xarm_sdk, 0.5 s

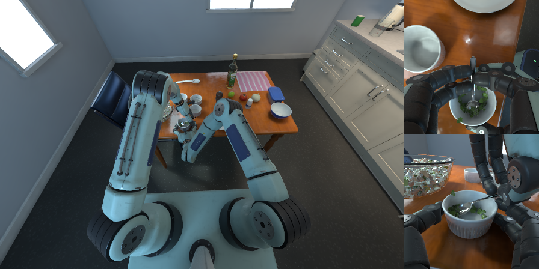R 677 91 782, 97 14 -21, 14 -99 0, 85, tips 0 -57 176, 15 52 178, -15 49 178. L 699 43 814, 6 -33 -94, -96 -26 3, 0, tips 0 13 159, 15 -8 160, -15 -9 160. Camera 42 -3 1575, 56 -3 -82, -5 -100 0
right.set_servo_cartesian([676.8, 91.1, 781.5, 179.9, -77.8, 8.1])
right.set_gripper_position(474)
right.move_thumb(0.0, -57.0, 176.0)
right.move_index(15.2, 51.6, 177.6)
right.move_middle(-15.2, 49.3, 177.8)
left.set_servo_cartesian([698.8, 42.7, 814.1, 178.4, -19.6, -74.1])
left.set_gripper_position(0)
left.move_thumb(0.0, 13.2, 158.6)
left.move_index(15.2, -7.8, 159.8)
left.move_middle(-15.2, -8.6, 160.3)

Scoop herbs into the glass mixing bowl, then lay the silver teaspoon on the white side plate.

right.set_servo_cartesian([676.8, 90.9, 781.6, 180.2, -77.7, 7.9])
right.set_gripper_position(391)
right.move_thumb(0.0, -47.1, 175.6)
right.move_index(15.2, 44.3, 177.1)
right.move_middle(-15.2, 41.9, 177.2)
left.set_servo_cartesian([703.3, 25.0, 815.2, 179.8, 2.5, -74.4])
left.move_thumb(0.0, 10.3, 156.7)
left.move_index(15.2, -4.6, 157.9)
left.move_middle(-15.2, -6.8, 158.8)
